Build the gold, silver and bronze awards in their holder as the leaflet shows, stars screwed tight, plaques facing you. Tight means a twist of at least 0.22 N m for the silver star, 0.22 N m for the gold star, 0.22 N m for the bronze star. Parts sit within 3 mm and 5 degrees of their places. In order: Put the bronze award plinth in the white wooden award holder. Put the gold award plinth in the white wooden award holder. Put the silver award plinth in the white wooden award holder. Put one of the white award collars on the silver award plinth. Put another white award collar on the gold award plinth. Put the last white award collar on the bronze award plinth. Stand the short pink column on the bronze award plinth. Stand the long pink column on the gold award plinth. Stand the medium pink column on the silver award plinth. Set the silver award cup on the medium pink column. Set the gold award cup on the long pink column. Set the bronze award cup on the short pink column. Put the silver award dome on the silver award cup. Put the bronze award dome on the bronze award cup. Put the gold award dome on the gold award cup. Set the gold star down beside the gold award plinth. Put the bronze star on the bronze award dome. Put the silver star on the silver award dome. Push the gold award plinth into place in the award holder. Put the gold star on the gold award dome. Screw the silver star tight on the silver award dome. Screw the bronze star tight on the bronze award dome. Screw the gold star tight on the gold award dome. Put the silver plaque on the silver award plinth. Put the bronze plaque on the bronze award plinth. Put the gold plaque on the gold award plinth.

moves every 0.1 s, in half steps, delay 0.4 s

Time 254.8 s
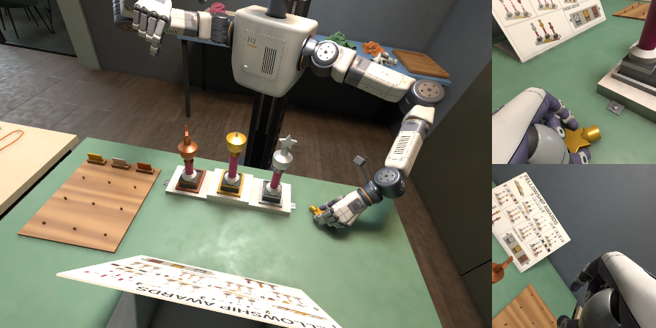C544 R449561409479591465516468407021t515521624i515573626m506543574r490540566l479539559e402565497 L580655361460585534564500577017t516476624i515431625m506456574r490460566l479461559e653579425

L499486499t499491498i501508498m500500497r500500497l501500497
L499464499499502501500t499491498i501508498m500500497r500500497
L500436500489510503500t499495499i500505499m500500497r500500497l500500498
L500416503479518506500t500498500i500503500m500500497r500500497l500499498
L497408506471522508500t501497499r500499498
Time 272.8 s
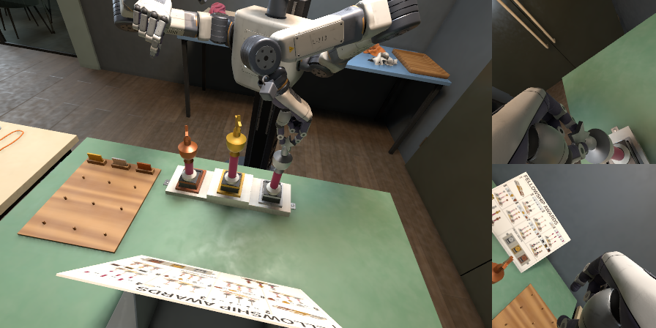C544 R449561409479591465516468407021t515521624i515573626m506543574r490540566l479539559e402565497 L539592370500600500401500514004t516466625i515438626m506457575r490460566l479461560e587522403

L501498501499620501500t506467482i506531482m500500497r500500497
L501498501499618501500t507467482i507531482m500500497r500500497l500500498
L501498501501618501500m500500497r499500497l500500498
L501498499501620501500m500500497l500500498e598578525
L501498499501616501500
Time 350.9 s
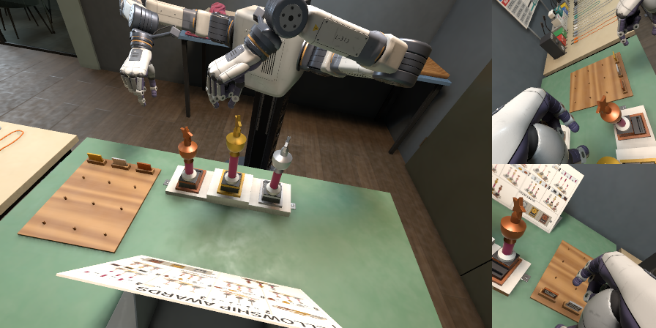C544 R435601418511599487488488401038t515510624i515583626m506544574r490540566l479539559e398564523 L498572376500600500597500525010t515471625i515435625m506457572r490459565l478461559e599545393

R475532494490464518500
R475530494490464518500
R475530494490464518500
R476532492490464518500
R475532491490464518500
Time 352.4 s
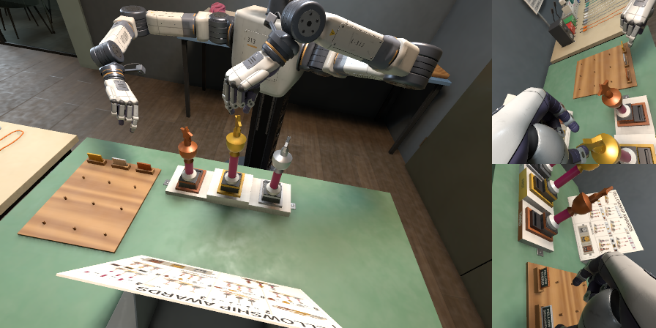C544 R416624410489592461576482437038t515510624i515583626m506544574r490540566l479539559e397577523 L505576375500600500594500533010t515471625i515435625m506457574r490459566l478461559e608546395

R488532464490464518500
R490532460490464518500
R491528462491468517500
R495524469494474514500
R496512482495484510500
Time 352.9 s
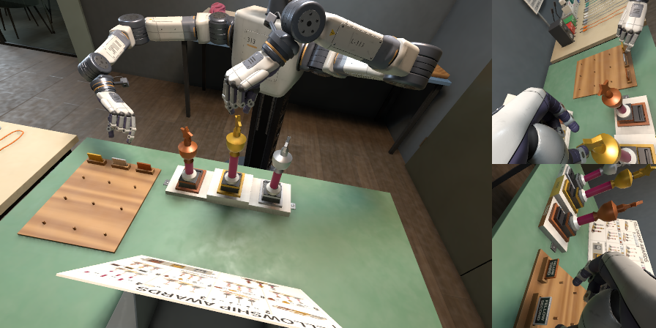C544 R412631403490586450593491464038t515510624i515583626m506544574r490540566l479539559e398582514 L505576375500600500594500533010t515471625i515435625m506457574r490459566l478461559e608546395

hold
hold
R500500500
hold
L500504500
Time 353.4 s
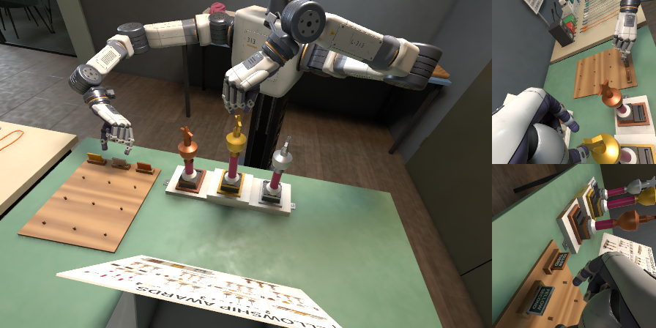C544 R411636396492582443599500486038t515510624i515583626m506544574r490540566l479539559e401587503 L505576375500600500594500533010t515471625i515435625m506457574r490459566l478461559e608546395

L501514499
L501526499
L501534499
L500534500t500497499i500502499
L500528500t500490498i501509498m500500499r500500499l501500499
L500518500499512501500t500495500i500504500m500499500r500501500l501500500
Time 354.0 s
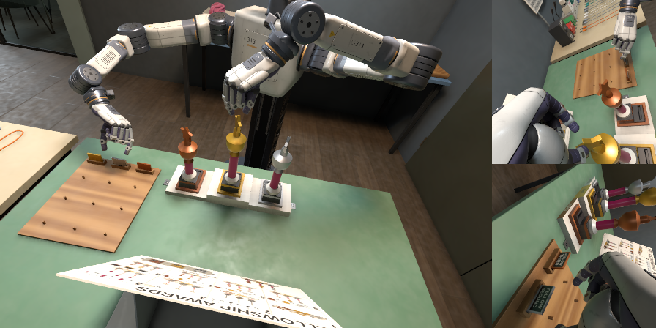C544 R411636396492582443599500486038t515510624i515583626m506544574r490540566l479539559e401587503 L505577375500600500594500533010t515471625i515435625m506457574r490459566l478461559e608547395

L500508500499548499500e493534487
L500502500500584500500t500504501i500501501m500500501
L499502499500606500500i500503500
L500502497500612500500t500505500i500495500
L500500500500616500500i499494500
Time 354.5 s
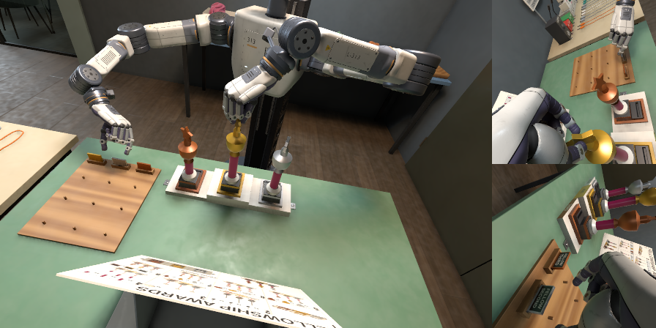C544 R411636396492582443599500486038t515510624i515583626m506544574r490540566l479539559e401587503 L506583375500600500595500531001t515465624i516441624m506457573r490460566l479461559e609550394

L499496501501602501500i499493500e411510482
L499482501501554501500i499497500
L500470500500492500500i500499500
L503472500499432499500
L503488500499396499500e579476519
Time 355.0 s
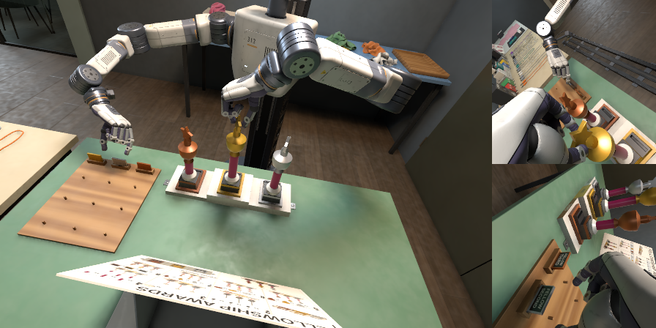C544 R411636396492582443599500485038t515510624i515583626m506544574r490540566l479539559e401587503 L506584375500600499588500452008t515470624i516438625m506457574r490460566l479461559e597560388

L501498501500384500500e581468525
L500500500499382501500
L499500501499386501500
L499500501499390501500e518450522
L499500501499390501500
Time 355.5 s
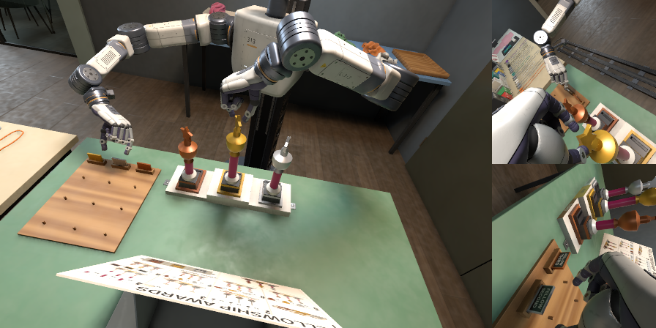C544 R411636396492582443599500486038t515510624i515583626m506544574r490540566l479539559e401587503 L506579375501600500593499463011t515471624i515435625m506457574r490460566l479461559e599557389

L499500501499388501500
L497500500500384500500e446436510
L499500499500380500500
L499498499500376500500e403436511
L499500499499374499500
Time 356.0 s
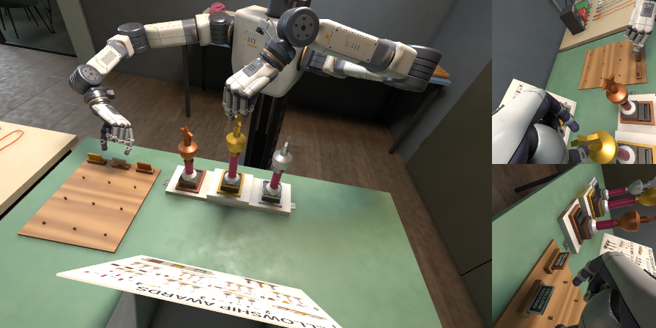C544 R411636396492582443599500485038t515510624i515583626m506544574r490540566l479539559e401587503 L506580375501600500584499554011t515471624i515435625m506457574r490460566l479461559e608546395

L499500501500374497500e383450519
L499502501500376497500e381436540
L499508501500388497500e391432553
L500520500500418497500e418456542
L501528501500472500500t500495500i500504500
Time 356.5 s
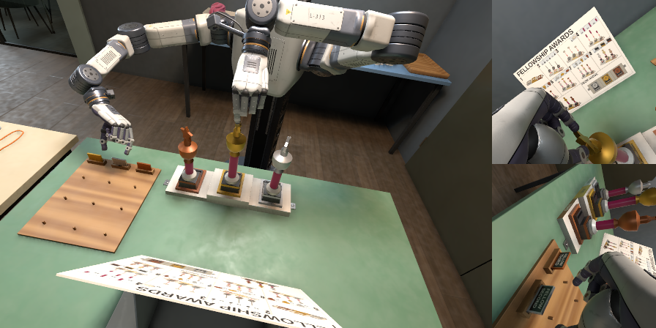C544 R411636396492582443599500485038t515510624i515583626m506544574r490540566l479539559e401587503 L506579375499600500500500600011t515471624i515435625m506457574r490460566l479461559e590532397

L503526500501540499500
L501526501504592499500t500495500e577510485
L500526503506618497500t499495500i500504501e602520480
L500526503506624497500t499499499e614534478
L501526501506624497500i501505500e618550474
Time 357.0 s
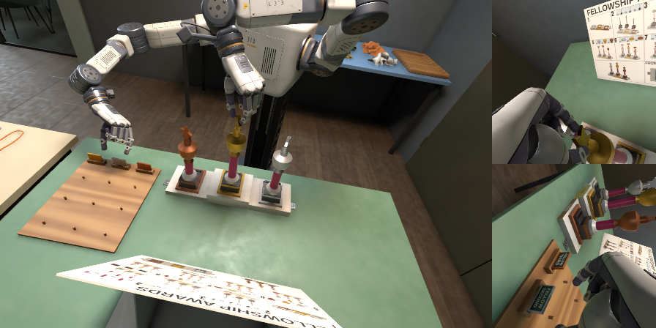C544 R411636396492582443599500485038t515510624i515583626m506544574r490540566l479539559e401587503 L505581375500600498432501573009t515470624i516435625m506457574r490460566l479461559e569521405

L503528503506624497500i501508499e611564475
L504528502504624496500e601574476
L504528502504620496500t499500500i501508499e583578477
L506528500504614496500i501509499e559576478
L506528500503610497500e536588471
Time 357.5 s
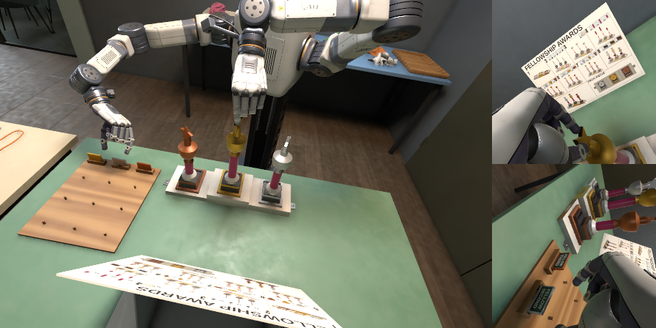C544 R411636396492582443599500485038t515510624i515583626m506544574r490540566l479539559e401587503 L505580375500600498511502599006t516469625i515438626m506457574r490460566l479461559e591524402

L506528497503610497500t500491498i502513496e511610459
L507528496503610494500t500492498i502512496m500500498r500499498l500500499e486614456
L507528493503614494500t500490498i502513496m500500497l500500498
L506528495502620496500i502512496r500500498
L504530493502622496500t500493498i502508497m500500499
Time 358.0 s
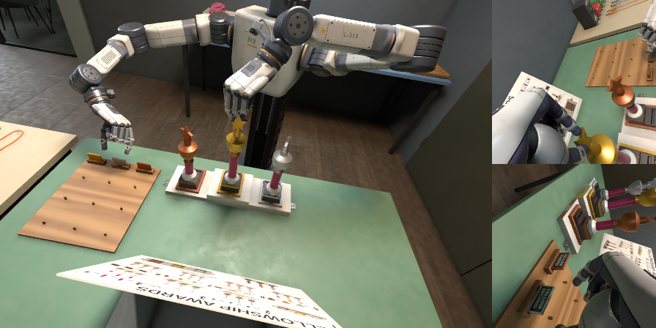C544 R411636396492582443599500485038t515510624i515583626m506544574r490540566l479539559e401587503 L505580375499600498588502548006t516470625i515441627m506457574r490460566l479461559e609540397

L506526492500616497500t499498499i500501498m500500502r500500501l500500501
L505514490500570497500t499502500i500495499r500500502l500500502e439508488
L503498489500508497500t498503500i499495499m500500502e493490501
L503494492500444497500i500495499e545482510
L503494497499404499500e577480518
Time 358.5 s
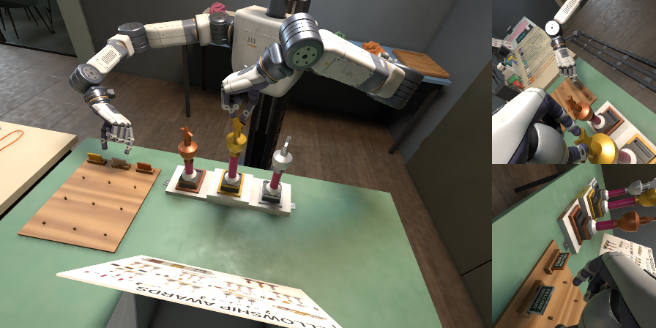C544 R411636396492582443599500485038t515510624i515583626m506544574r490540566l479539559e401587503 L505580376498600499591501458005t516468625i516441627m506457572r490460564l479461557e598558389

L503496503500386500500t500501500i500498500
L501496501499384501500i499500500
L500498500499386501500e546456525
L499500499499388501500i500501500
L499500501499388501500
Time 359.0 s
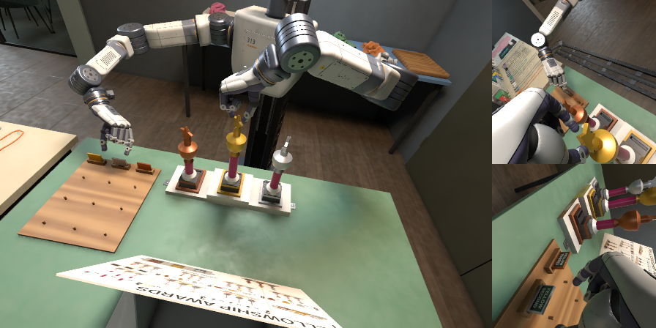C544 R411636395492582443599500486038t515510624i515583626m506544574r490540566l479539559e401587503 L505580375501600500592499460010t515471624i515435625m506457574r490460566l479461559e598556389

L499498501499388501500e477442513
L499498501499386501500
L499500499500380500500e429432512
L499502499500376500500
L499500499500372500500
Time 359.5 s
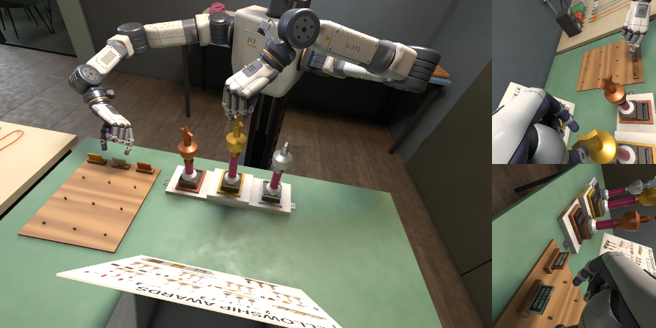C544 R411636396492582443599500486038t515510624i515583626m506544574r490540566l479539559e401587503 L506580375501600500586499551011t515472624i515435625m506457574r490460566l479461559e608547394

L499500501499372499500e382454515
L499500501500372497500e377438536
L499500501500388497500e390430552
L500496503500428497500
hold
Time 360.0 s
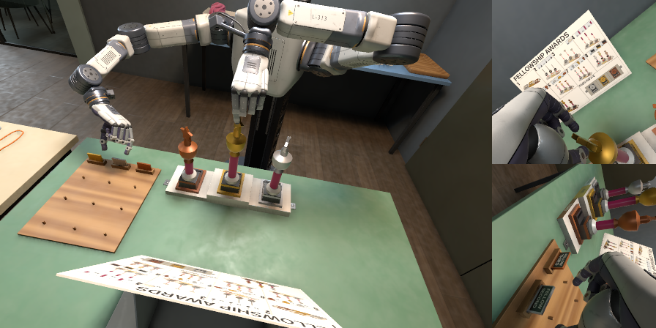C544 R411636396492582443599500485038t515510624i515583626m506544574r490540566l479539559e401587503 L506580375499600500505500600011t515472624i515435625m506457574r490460566l479461559e591533397

hold
hold
L499490499501496501500
L497478500500488500500e490488512
L499476501500476500500e480478522
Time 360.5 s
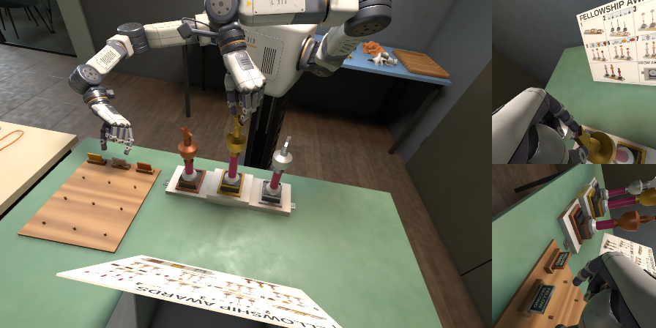C544 R411636396492582443599500485038t515510624i515583626m506544574r490540566l479539559e401587503 L505579375501600500437501578011t515472624i515435625m506457574r490460566l479461559e571522404

L500484500500468500500e470476526
L500492500500462500500e467488517
L500494500500462500500e469498510
L500496500500462500500
L500496500500460500500
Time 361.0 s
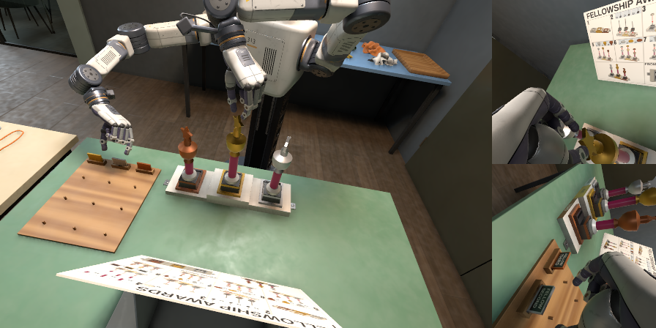C544 R411636396492582443599500485038t515510624i515583626m506544574r490540566l479539559e401587503 L506576375500600500431500572011t515472624i515435625m506457574r490460566l479461559e569520406

L500496500500460500500
L500498500501462499500
L500498500501462499500e471504508
L499500499500462500500e468496516
L499504499499470501500
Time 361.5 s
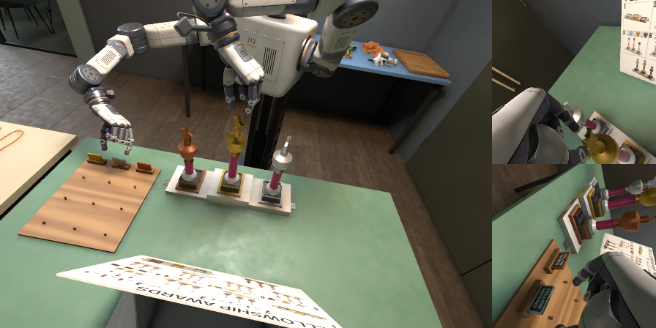C544 R411636396492582443599500485038t515510624i515583626m506544574r490540566l479539559e401587503 L506575375500600500412500547011t515472624i515435625m506457574r490460566l479461559e562519409

L500510500500482500500
hold
L501506499
L500502500500500500500
hold
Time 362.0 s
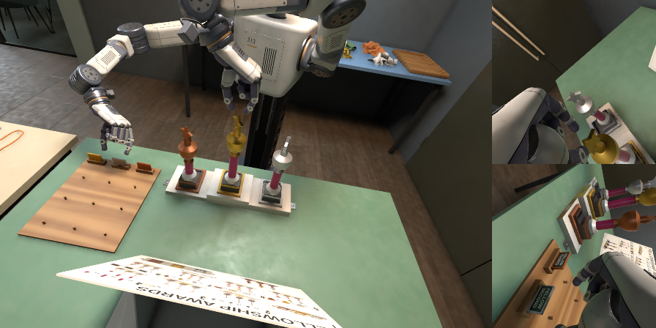C544 R411636396492582443599500485038t515510624i515583626m506544574r490540566l479539559e401587503 L505574375500600500402500518011t515472624i515435625m506457574r490460566l479461559e555520411

hold
L499512501
L500524503499500501500
L501534501
L501534501t500499500
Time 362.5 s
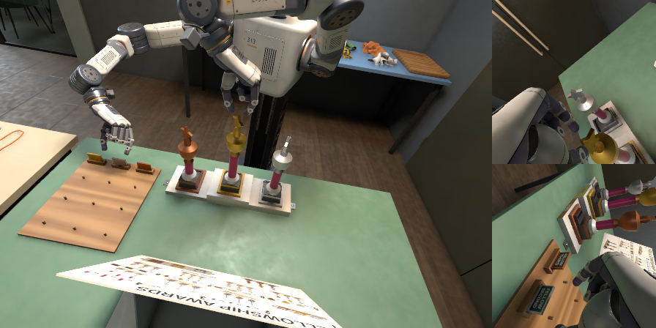C544 R411636396492582443599500485038t515510624i515583626m506544574r490540566l479539559e401587503 L506576375500600500401500514011t515472624i515435625m506457574r490460566l479461559e555520410

L500528500t501490498i501509498m500500499r500500499
L500520500500506500500t500495500i500504500m499500500r500500501e500500500
L500510500500544500500t500497500e520484506
L500504500500586500500t500499500i500502500m500500501e548472507
L500500500500612500500t501489496i502512496m500500498r500500497l500500498
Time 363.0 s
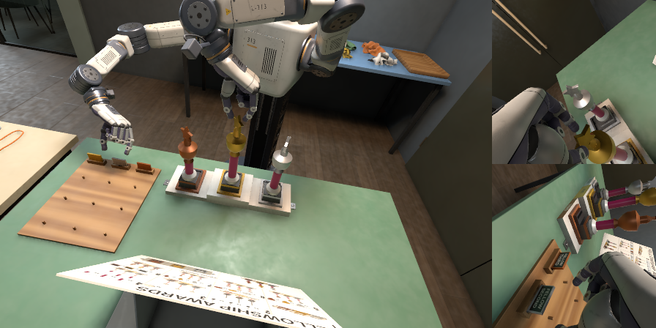C544 R411636396492582443599500486038t515510624i515583626m506544574r490540566l479539559e401587503 L506581375500600500401500514011t515471624i515435625m506457574r490460566l479461559e555522409

L500500500500620500500t501485495i503516494m500500497l501500497
L500500500500620500500t501484494i503517493m500500497r500500497e599486492
L500498500500620500500t500483493i503518492m500500497r500500497l501499498
L500498500499618501500t502480491i504520491m500500497r500500497l500500498
L500498500499620501500t501484493i503516493m500500497r500500497l500500498e619532478
